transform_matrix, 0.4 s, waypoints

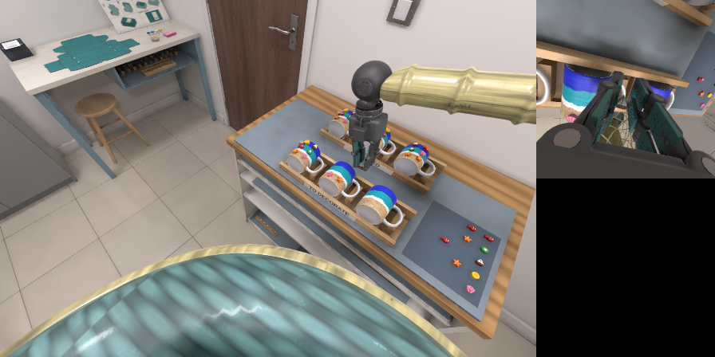R 641 20 950, -6 -28 -96, -21 -93 29, 19. Base. Camera 114 38 1440, 52 31 -80, 52 -86 0
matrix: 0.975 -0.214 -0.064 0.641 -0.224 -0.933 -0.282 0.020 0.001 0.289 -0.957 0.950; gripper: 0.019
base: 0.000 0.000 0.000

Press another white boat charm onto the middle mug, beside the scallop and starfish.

matrix: 0.973 -0.215 -0.086 0.626 -0.231 -0.904 -0.358 0.090 -0.001 0.369 -0.930 0.938; gripper: 0.000
